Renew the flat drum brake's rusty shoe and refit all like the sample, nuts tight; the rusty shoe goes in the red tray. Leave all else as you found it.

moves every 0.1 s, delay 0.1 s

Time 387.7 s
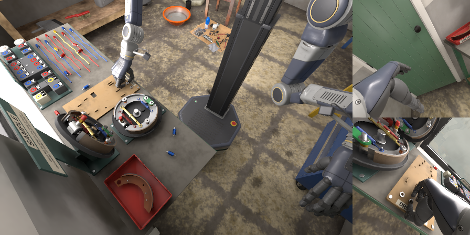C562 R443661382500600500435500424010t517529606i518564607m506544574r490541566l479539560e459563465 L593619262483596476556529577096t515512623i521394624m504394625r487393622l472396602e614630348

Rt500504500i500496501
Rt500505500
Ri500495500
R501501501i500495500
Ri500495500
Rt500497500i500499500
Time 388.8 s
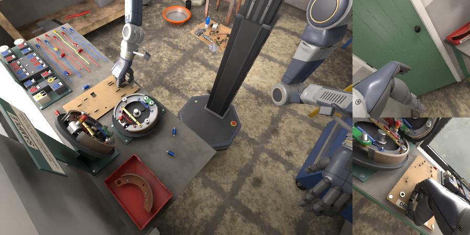C562 R443661382500600500435500424002t518534605i519558607m506544572r490541563l479539557e459563466 L593619262483596476556529577096t515512623i521394624m504394625r487393622l472396602e614630348

R501498500m500500497l501500498
R501497501m500500497r499500497l500500498e498494499
R500495501m500500497r499500497l500500498
R501494500
R501492500m500500497r500501497l500501498
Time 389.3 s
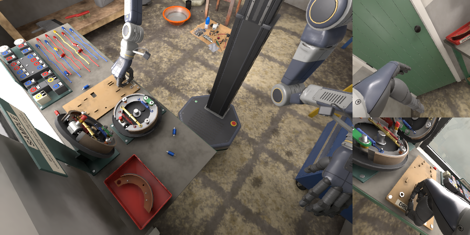C562 R443660382500600500435500424002t518534606i519558608m506544567r490541559l479540554e458562465 L593619262483596476556529577096t515512623i521394624m504394625r487393622l472396602e614630348

R501492500
Rm500500497l500501498
R501498500
Rm500501498r500501499l500501499
hold
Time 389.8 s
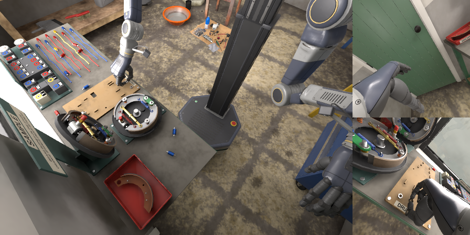C562 R443658382500600500435500424002t518534606i519558608m507544563r490542557l478541551e458559465 L593619262483596476556529577096t515512623i521394624m504394625r487393622l472396602e614630348

R501498501
R501489500
R502479499
R506471495
R511467489e496470489
R518469480e492476481
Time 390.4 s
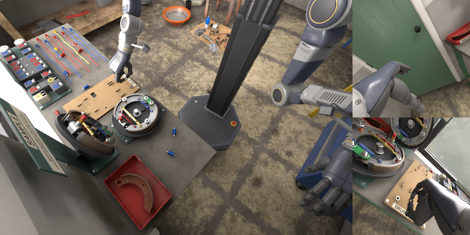C562 R444650381500600500435500424003t518534606i519558608m506545563r490542556l478542551e458552464 L593619262483596476556529577096t515512623i521394624m504394625r487393622l472396602e614630348

R525474472500501500500e489490477
R530484467500503500500e485507471
R531492465500503500500e482516465
R531497465500502500500e483521458
R529499467500502500500e486522457
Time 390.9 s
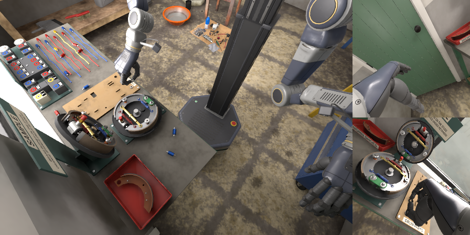C562 R458639366500600500433500426003t518534606i519558608m506545563r490542556l478542551e451549451 L593619262483596476556529577096t515512623i521394624m504394625r487393622l472396602e614630348

R526500472500502500500e490519460
R521501477e494516466
R515505484e497514475
R509507491e499512485
R504507497e499507494
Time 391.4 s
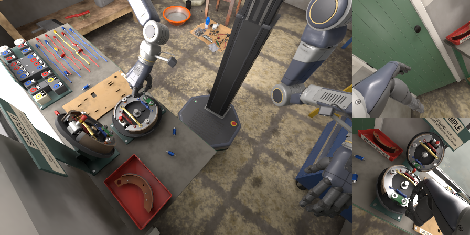C562 R470639351500600500431500428003t518534606i519558608m506545563r490542556l478542551e447559431 L593619261483596476556529577096t515512623i521394624m504394625r487393622l472396602e614630348

R501506500e500505498
R500503501e500501499
hold
hold
hold
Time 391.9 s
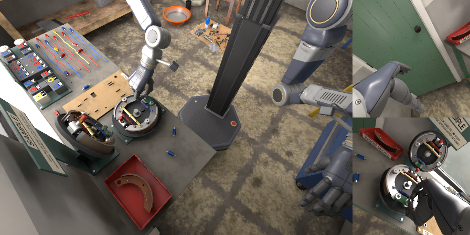C562 R471642350500600500431500428003t518534606i519558608m506545563r490542556l478542551e447561429 L593619262483596476556529577096t515512623i521394624m504394625r487393622l472396602e614630348

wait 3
R501501501498501499500
R501501501496501498500
R501501501
R500502501
R500502500
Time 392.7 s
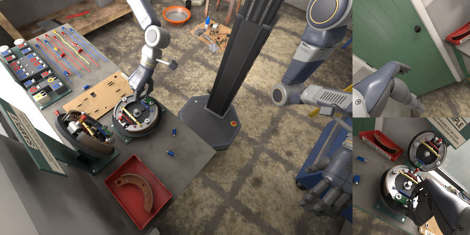C562 R471643350502600497430499428003t518534606i519558608m506545563r490542556l478542551e447562432 L593619262483596476556529577096t515512623i521394624m504394625r487393622l472396602e614630348

R501502500
hold
R500501501
R500501501
R501501501
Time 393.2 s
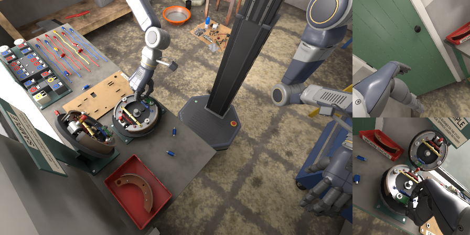C562 R471644350502600497430499428003t518534606i519558608m506545563r490542556l478542551e447563432 L593619262483596476556529577096t515512623i521394624m504394625r487393622l472396602e614630348

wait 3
Rt500502499i500497498
Rt499500500i500499500
Rt500498500i500502500
Rt500496501i500503500
Rt500495500i500504500
Rt500497500
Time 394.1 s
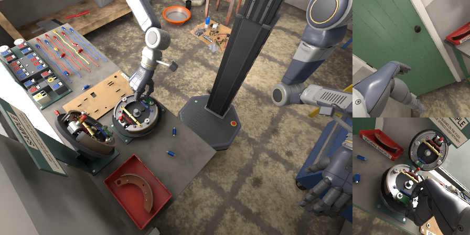C562 R471644350502600497430499428006t518531606i519560608m506545563r490542556l478542551e447564432 L593619262483596476556529577096t515512623i521394624m504394625r487393622l472396602e614630348

Rt500499500i499503500m500499505r500500503l500498504
Rm500499506r500499504l500499503
Rm500500506r500498507l501498506
Rm500500506
R500495501m500500505r500499504l500500503
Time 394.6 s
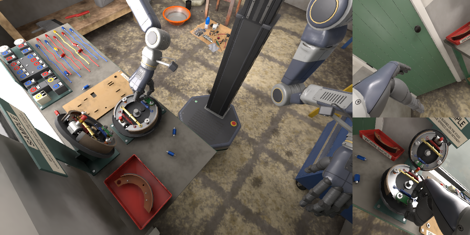C562 R471644350502600497430499428010t518529606i518564608m506544569r490540562l478540556e447564432 L593619262483596476556529577096t515512623i521394624m504394625r487393622l472396602e614630348

R500489501m500499504r500500502l500500502
R496486506m500500502r500500502l500500502
R489488515r500500502e502481517
R482491523501500500500m500500501
R477496530
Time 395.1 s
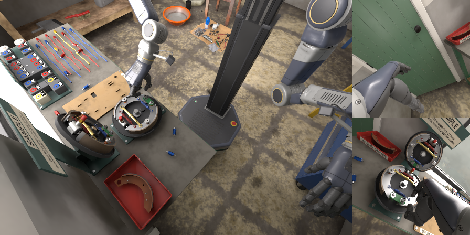C562 R468639354502600497430499428010t518529606i518564608m507544574r490540566l478539559e447558436 L593619261483596476556529577096t515512623i521394624m504394625r487393622l472396602e614630348

R473501535501500501500e512483540
R471505537501500501500e514482537
R473512534501500501500
R479522527501500501500
R486527518
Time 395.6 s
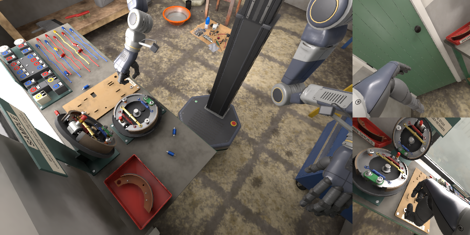C562 R453642372500600499430500428009t518529606i518564608m507543574r490540566l478539559e454550456 L593619262483596476556530577096t515512623i521394624m504394625r487393622l472396602e614630348

R492526510
R497522505
R500516502
R501509501e499507498
R501503501
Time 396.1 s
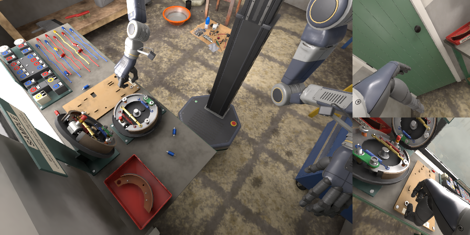C562 R449654376500600500431500428009t518529606i518564608m507543574r490540566l478539559e456560461 L593619262483596476556529577096t515512623i521394624m504394625r487393622l472396602e614630348

hold
hold
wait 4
R501502500500503500500
R501505501500506500500
R500507501500508500500
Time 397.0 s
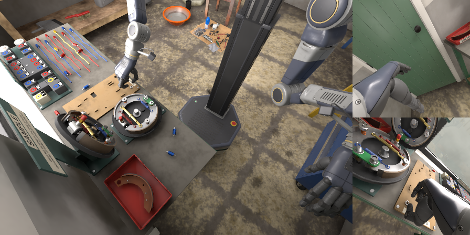C562 R449655376500600500429500429009t518529606i518564608m507543574r490540566l478539559e456561460 L593619262483596476556529577096t515512623i521394624m504394625r487393622l472396602e614630348

R500508501500509500500
R501507501500509500500
R501505501501507501500
R501504500501504501500
R501504500500502500500
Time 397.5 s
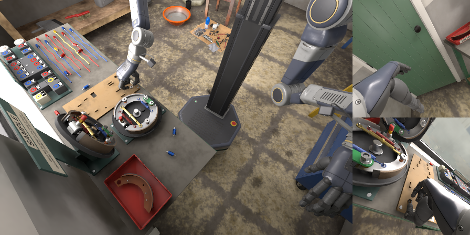C562 R449659376500600500420500441009t518529606i518564608m507543574r490540566l478539559e457570460 L593619262483596476556529577096t515512623i521394624m504394625r487393622l472396602e614630348

R500504501
R500504501
hold
hold
hold
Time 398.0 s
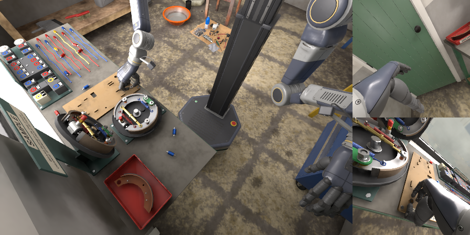C562 R449661376500600500418500442009t518529606i518564607m507543574r490540566l478539559e457572460 L593619262483596476556529577096t515512623i521394624m504394625r487393622l472396602e614630348

hold
hold
R501501500
Ri500501501
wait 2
Rt500505500i500496501
hold
Ri500495500
Rt500502500i501495500
Ri501495500
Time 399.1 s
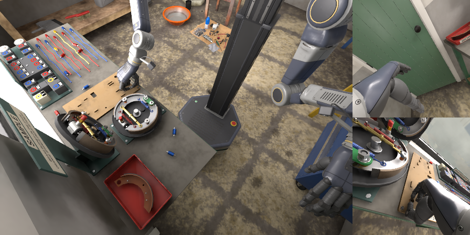C562 R449661376500600500418500442003t518534606i518560608m507543574r490540566l478539559e457572460 L593619262483596476556529577096t515512623i521394624m504394625r487393622l472396602e614630348

Rt500499499i500499499
Rt500501498i500498498m500500498r500500498l501500498
Rt501505497i501496498m500500497r500500497
Rt501505498m500500497l501500497
Rt501505498i501495499m500500497r500500497
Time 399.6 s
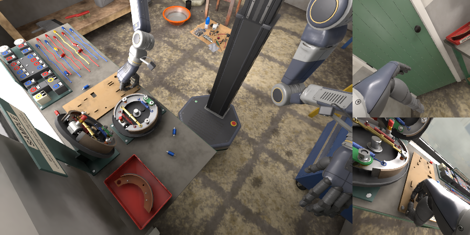C562 R449661376500600500418500442002t518534605i519558607m507543572r490540564l479539558e457572460 L593619262483596476556529577096t515512623i521394624m504394625r487393622l472396602e614630348

Rm500500497r500500497l501500498
R501498500t500506498i500494498m500500497r500500497l500500498
R501497501m500500497r500500497l500500498
R501495501
R501493501i501494497m500500497r500501497l500501498
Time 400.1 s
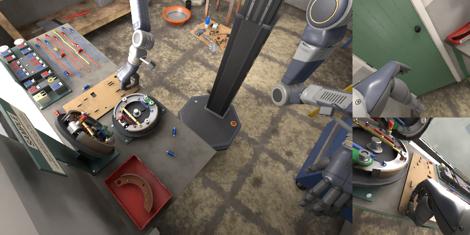C562 R449661376500600500418500442002t518534606i518558608m507543567r490540560l479539554e457572460 L593619262483596476556529577096t515512623i521394624m504394625r487393622l472396602e614630348

R501491500
R501493500t501506497m500500497l500501498e497493497
hold
Rm500501498r499501499l500501499
R500499501
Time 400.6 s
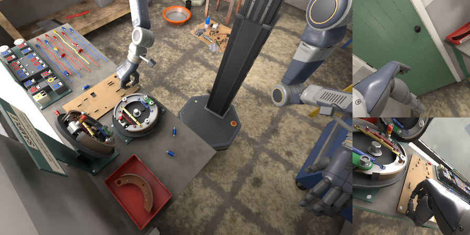C562 R450658376500600500419500442002t518534606i518558608m507544564r491541557l479541552e456569460 L593619262483596476556529577096t515512623i521394624m504394625r487393622l472396602e614630348

hold
R501494500r500501499l500501499
R502484499
R504474497
R508468493
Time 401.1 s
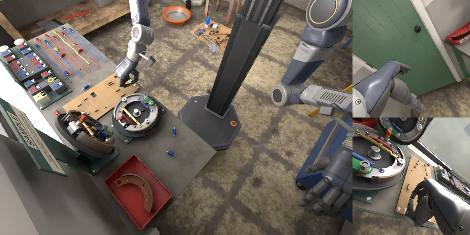C562 R450653376500600500418500442002t518534606i518558608m507544563r490542556l478542551e456567460 L593619262483596476556529577096t515512623i521394624m504394625r487393622l472396602e614630348

R515468485500499500500e491482485
R522471475500496500500e487486473
R528479468500494500500e485495466
R531488465500493500500e486505459
R532495464500493500500e488512456
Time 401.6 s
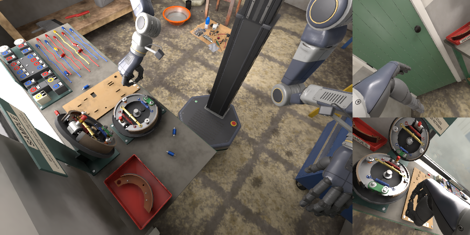C562 R460639364500600500422500437002t518534606i518558608m507544563r490542556l478542551e451559450 L593619262483596476556529577096t515512623i521394624m504394625r487393622l472396602e614630348

R531498465500494500500e491513454
R528500469500494500500
R524501474500494500500
R518503481499496500500
R511506488
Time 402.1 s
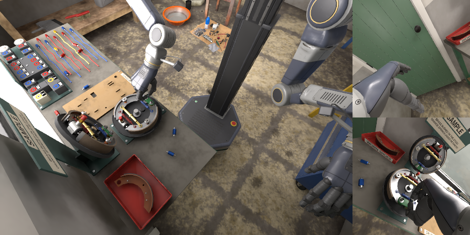C562 R475639347500600500430500429002t518534606i518558608m507544563r490542556l478542551e447566427 L593619261483596476556529577096t515512623i521394624m504394625r487393622l472396602e614630348

R507507494
R502506499500500500500e500502495
R501505501
R500502501
hold
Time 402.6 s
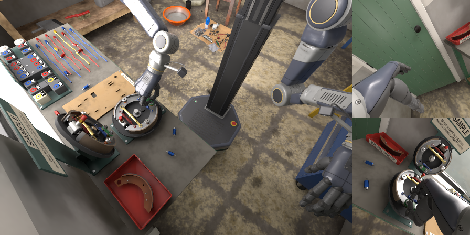C562 R478642344500600500430500428002t518534606i518558608m507544563r490542556l478542551e448569422 L593619262483596476556529577096t515512623i521394624m504394625r487393622l472396602e614630348

hold
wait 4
R501500501498500499500
R501501501497500498500
Rt501506498i502493496m500501500r500501500
R500501501
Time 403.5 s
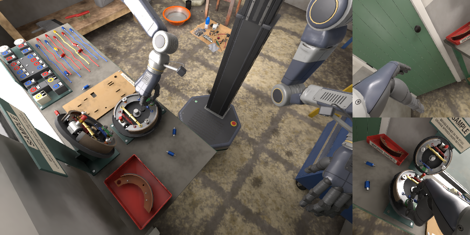C562 R478643344502600498430499428002t518534606i518558608m507544563r490542556l478542551e448570424 L593619262483596476556529577096t515512623i521394624m504394625r487393622l472396602e614630348

R500502500
R500502500
R501502501
R501502501
hold
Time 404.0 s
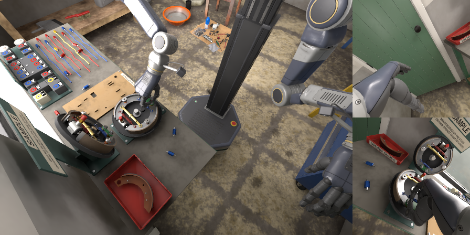C562 R478643344502600497430499428003t518534606i520557608m507545563r490543556l478542551e448571424 L593619262483596476556529577096t515512623i521394624m504394625r487393622l472396602e614630348

R501502501
hold
hold
hold
R500500501
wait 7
Rt501504499i500496498
R501501501t500501499i500499499
R501502501t500499500i500501500
Rt500497500i500502500
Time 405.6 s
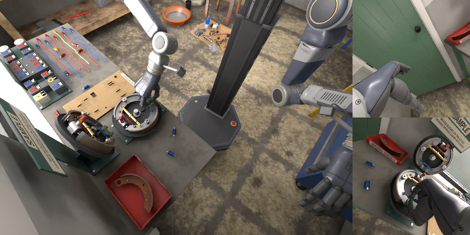C562 R478643344502600497430499428003t518534606i519557608m507545563r490543556l478542551e448571424 L593619262483596476556529577096t515512623i521394624m504394625r487393622l472396602e614630348

Rt500496501i500504501
Rt500496500i500504500
Rt500499500i500504500m500500501r500500501l500500501
Ri499502500m500499505r500500503l500498503
Rm500498507r500499504l501498505
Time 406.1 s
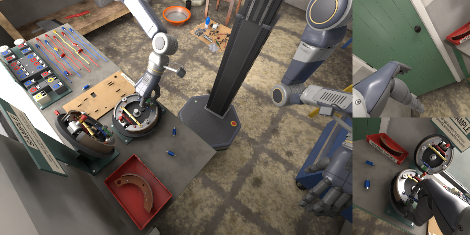C562 R478644344502600498430499428009t518529606i520562608m507545563r490543556l478542551e448571424 L593619261483596476556529577096t515512623i521394624m504394625r487393622l472396602e614630348

Rm500498508r500498507l500499503
R500497501i499500500m500500506l501498503
R500491501t499500500r500500503l501498503
R501485501m500500502r500500502l501499504
R501480501r500500502
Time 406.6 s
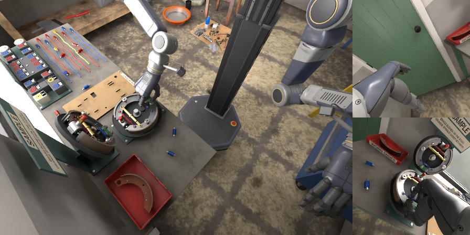C562 R477642344502600497430499428008t518530606i518563608m507544573r490541564l479539556e448570424 L593619262483596476556529577096t515512623i521394624m504394625r487393622l472396602e614630348

R500477501e498486501
R500480500r500499501e498486500
R501487500e498490500
R501493501
hold
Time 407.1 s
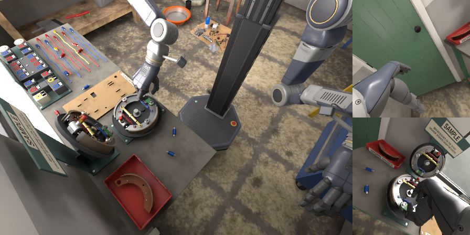C562 R478633344502600497430499428008t517530606i518563608m507543574r490540566l479539559e447564425 L593619262483596476556529577096t515512623i521394624m504394625r487393622l472396602e614630348

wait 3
Ri500501501
Rt501497505i499506507
Rt501485515i497519516
Rt500473518i497533516
Rt498464511i499532508
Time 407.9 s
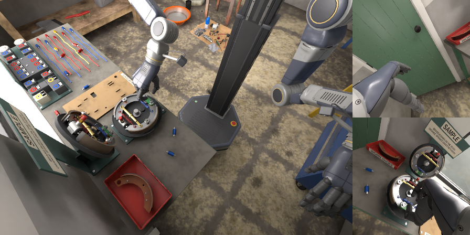C562 R478632344502600497430499428016t518526613i516571616m507543574r490540566l479539559e447564425 L593619262483596476556529577096t515512623i521394624m504394625r487393622l472396602e614630348

Rt499472503
Rt498484498i501510498
hold
hold
Rt499499500
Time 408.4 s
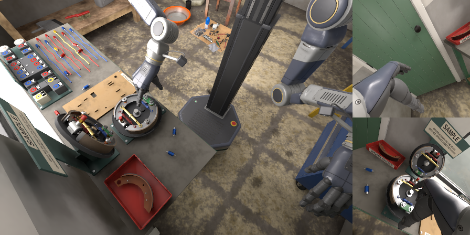C562 R478632344502600497430499428071t516489623i515605624m507543574r490540566l479539559e447564425 L593619262483596476556529577096t515512623i521394624m504394625r487393622l472396602e614630348

Rt500508501i500495501
R500498501t500517502i500488502
R500496501t500516501i500488501
R500495501t500512500i500487500
R499496502t500510500i500488500
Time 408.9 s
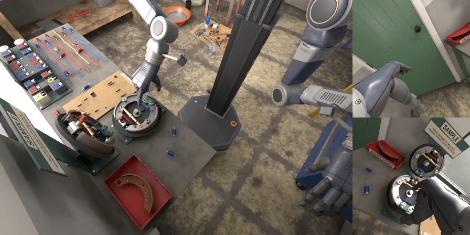C562 R477631344502600497430499428052t515502625i515595626m507543574r490540566l479539559e447563425 L593619262483596476556529577096t515512623i521394624m504394625r487393622l472396602e614630348

R499497502t500514500i500487500
R499498502500500501500t500514500i500487500
R499499503500500502500i500488500
R499499503t500509500i500488500
R499500503500500501500t500508500i500488500
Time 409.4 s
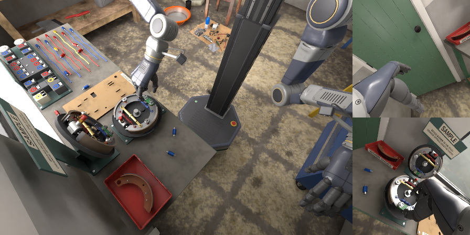C562 R477630345500600498431498428024t515520625i515575625m507543574r490540566l479539559e447563426 L593619262483596476556529577096t515512623i521394624m504394625r487393622l472396602e614630348

R499500503500500502500i500496500
R499501503t500504499i500495499
R499503503500500501500t500503500i500497500
R499504503500500501500t500502499i500496499
R499503502t500506498i500494498m500500498r500500498l500500499
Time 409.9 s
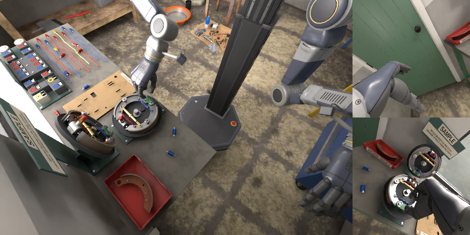C562 R476631346498600498431497428011t515529624i516565625m507543574r490540566l479539559e447563427 L593619262483596476556529577096t515512623i521394624m504394625r487393622l472396602e614630348

R500503501t500501500i500499500m500500501r499500500l500500501
R500504501t500504499i500497499m500500499r500500499l500500499
R500504501t500507499i501494499m500500497r500500497l500500498
R500504501t500499500i500501500m499500501r500500501l500500501
R501504501t500501500i500499500m499500501r500500501l501500500
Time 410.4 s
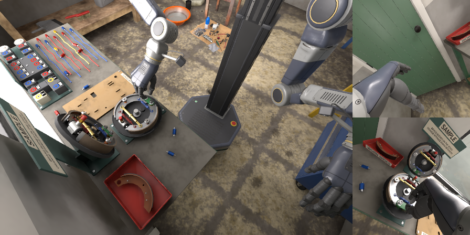C562 R475633346497600498431496428002t515534623i516559624m507543572r490540564l479539558e447564427 L593619262483596476556529577096t515512623i521394624m504394625r487393622l472396602e614630348

R501504501t500495502i499505502r500500502l500500502
R501504501m500501501r500500501
R500503500e500501498
R500503500t500499500m500500501e499498498
R501504501
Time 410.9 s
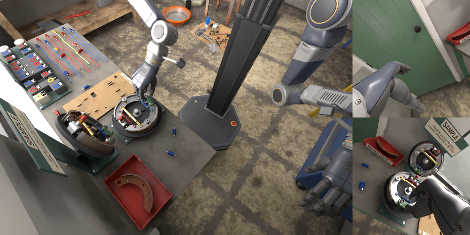C562 R475636346497600498431496428007t515531625i515562625m506544574r490540566l478539560e447566427 L593619262483596476556529577096t515512623i521394624m504394625r487393622l472396602e614630348

R501504501
R501504501
R500504501
R500504501
R501504501
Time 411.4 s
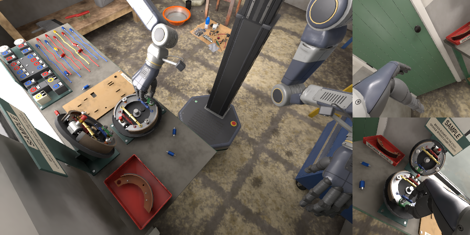C562 R475638346497600498431496428007t515531624i515562626m506543574r490540566l478539560e447567426 L593619262483596476556529577096t515512623i521394624m504394625r487393622l472396602e614630348

R501504501
R500503501
R500503501
hold
hold
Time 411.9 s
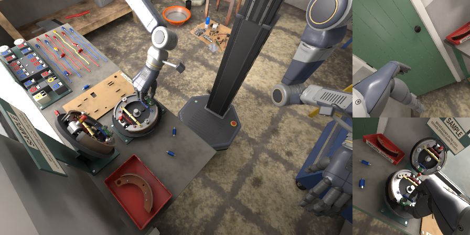C562 R475640347497600498431496428007t515531624i515562626m506543574r490540566l478539560e447568427 L593619262483596476556529577096t515512623i521394624m504394625r487393622l472396602e614630348

hold
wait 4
R499499494
R498499487
R504500486
R510500488499500500500e501504483
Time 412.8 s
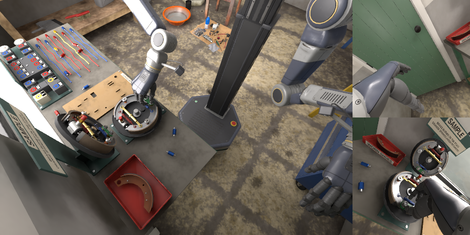C562 R475640343497600498431497428011t511527625i515562626m506543574r490540566l478539560e448569423 L593619262483596476556530577096t515512623i521394624m504394625r487393622l472396602e614630348

R515500493t505505500e501503485
R515499499t508508499
R511499507t506508499
R506500514t501502500
R498500516t499499500
